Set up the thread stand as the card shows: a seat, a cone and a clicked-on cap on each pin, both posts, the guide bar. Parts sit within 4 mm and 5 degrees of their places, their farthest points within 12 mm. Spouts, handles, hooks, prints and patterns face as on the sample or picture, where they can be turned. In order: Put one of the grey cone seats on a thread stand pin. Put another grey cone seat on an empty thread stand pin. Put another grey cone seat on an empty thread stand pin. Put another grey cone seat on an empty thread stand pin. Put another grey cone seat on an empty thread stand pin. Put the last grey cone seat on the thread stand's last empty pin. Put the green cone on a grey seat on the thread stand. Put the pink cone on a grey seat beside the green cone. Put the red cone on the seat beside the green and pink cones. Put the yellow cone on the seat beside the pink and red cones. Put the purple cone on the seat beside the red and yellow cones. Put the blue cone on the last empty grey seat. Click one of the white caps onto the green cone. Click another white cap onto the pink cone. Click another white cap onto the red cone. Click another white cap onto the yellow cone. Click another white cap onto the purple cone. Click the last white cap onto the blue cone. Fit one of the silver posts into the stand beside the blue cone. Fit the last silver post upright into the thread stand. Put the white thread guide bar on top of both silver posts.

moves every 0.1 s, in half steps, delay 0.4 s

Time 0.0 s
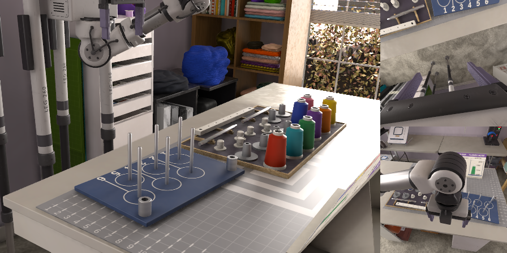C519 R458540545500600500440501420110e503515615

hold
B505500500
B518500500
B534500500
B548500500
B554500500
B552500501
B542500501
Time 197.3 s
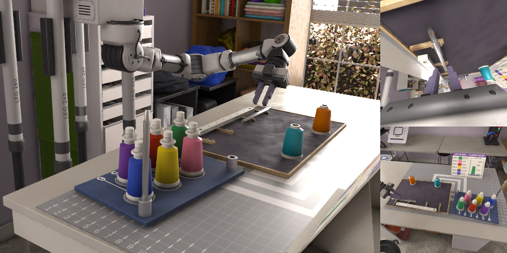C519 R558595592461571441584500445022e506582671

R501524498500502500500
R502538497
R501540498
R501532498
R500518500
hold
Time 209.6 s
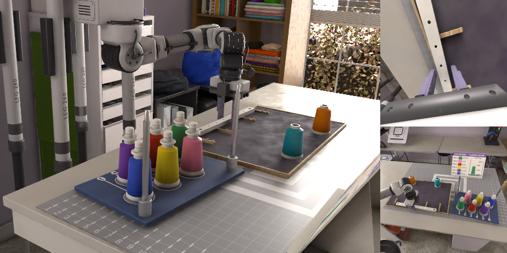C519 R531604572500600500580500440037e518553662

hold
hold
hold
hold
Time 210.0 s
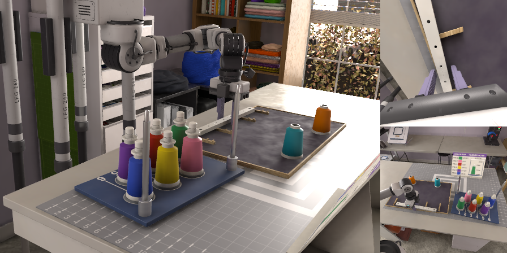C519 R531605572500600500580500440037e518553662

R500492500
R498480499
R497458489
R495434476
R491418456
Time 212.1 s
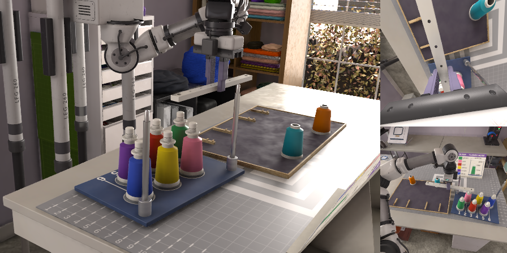C519 R517564510500600500579500438021e531523597

R478466390498502499500
R478472393
R479484400
R485498422
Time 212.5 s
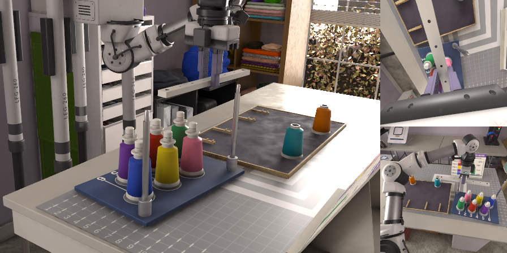C519 R511556487500600501578501438021e523520574

R493512452
R499516478
hold
hold
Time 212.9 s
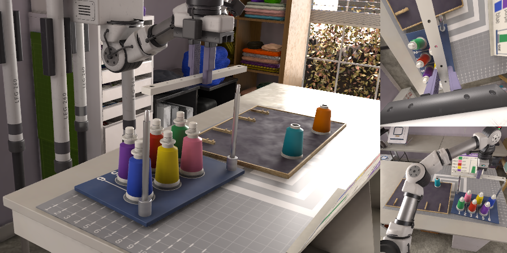C519 R506550466500600501578500437021e510520552

hold
R504506500500502500500
R506514501
R506518501
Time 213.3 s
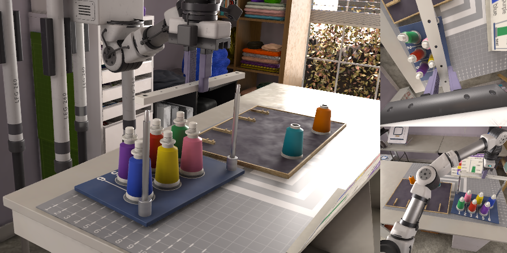C519 R505552459500600500578500437021e505522545

R503518499
R500516500
R500516500
R500518500
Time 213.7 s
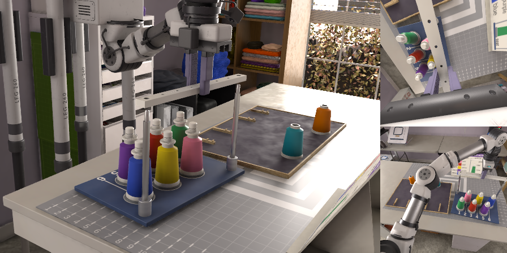C519 R506554459501600500577500436021e506522546

R500524500
R500526500
R502524501
R501526498
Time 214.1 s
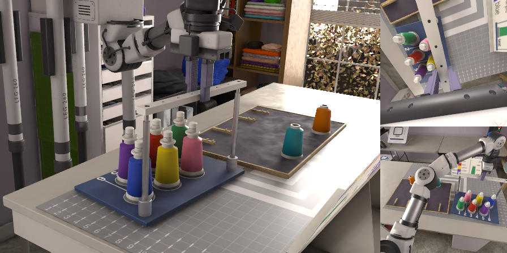C519 R506557459500600500577500436022e507524546

R502532497
R502528497
hold
hold
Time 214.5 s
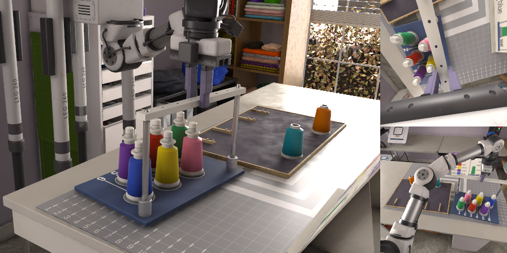C519 R506560460501600500577499436021e509525547

R502520497
R502514497
R502508497
R501502498
hold
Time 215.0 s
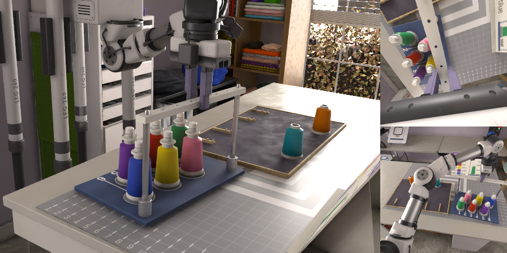C519 R506561460501600499577499436021e509525547

hold
R501502498500500500515
hold
hold
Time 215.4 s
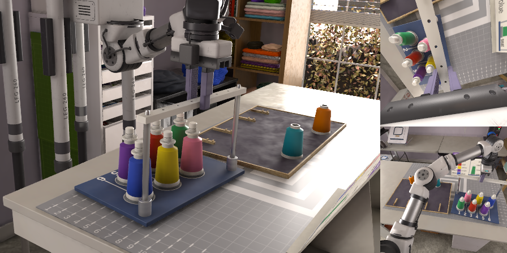C519 R506561459500600500577500436021e509525547

hold
hold
hold
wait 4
R500494500
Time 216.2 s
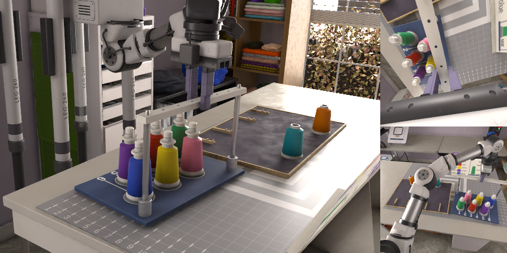C519 R506561459500600500577500436030e509525547

R499482502
R496466502500502500540
R497452505500500500540
R490450522501500498540
R478456547501500498540
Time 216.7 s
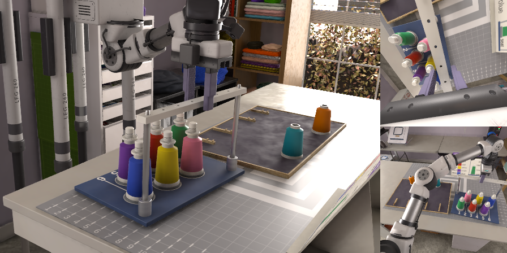C519 R506560459500600500577500436036e509525547

R465470572500500500528
R456482588
R454494591
R456496588502500501500
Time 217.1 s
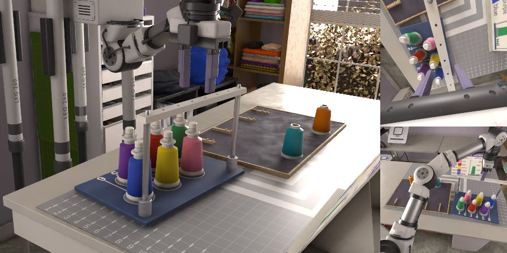C519 R504551462501600500577499436059e507521547

R465498570
R475498548e518502533
R487500527e513510514
R496500511
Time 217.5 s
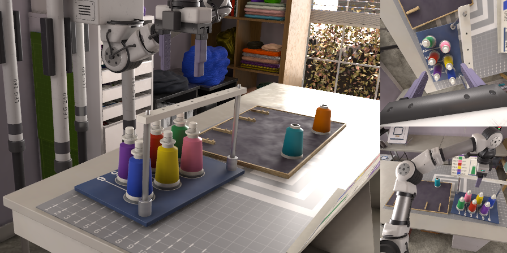C519 R496548480501600499577499436080e515516562

hold
hold
hold
hold
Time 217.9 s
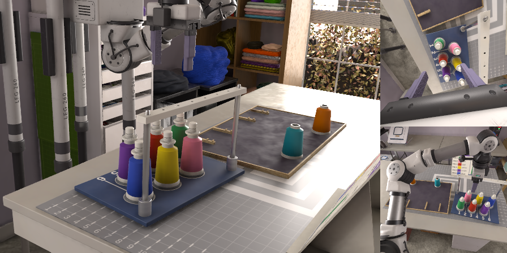C519 R492547489501600500577499436080e519516570

hold
hold
hold
hold
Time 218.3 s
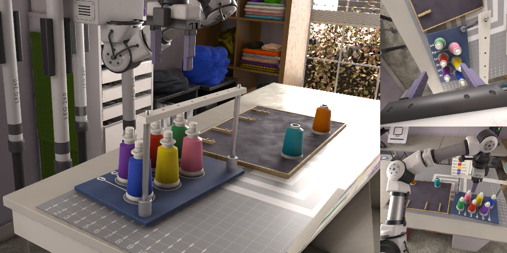C519 R492547489500600500577500436080e519516570

hold
hold
hold
hold
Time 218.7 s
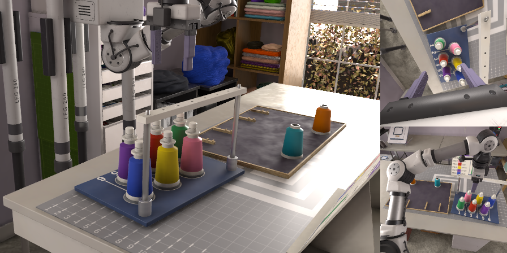C519 R492547489500600500577500436080e519516570

done
